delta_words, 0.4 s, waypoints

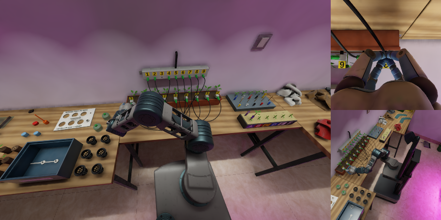R -256 614 544, -8 57 82, -74 -58 33, 1, tips 0 -9 158, 11 0 158, 0 11 155, -10 0 155. Base. Head -8 50. Camera 724, 0 76 64, 100 0 0

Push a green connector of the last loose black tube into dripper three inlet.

R left 1 away 13 tipnear 1 close 1t500507497i490500495m500497500r504500499 B500500501
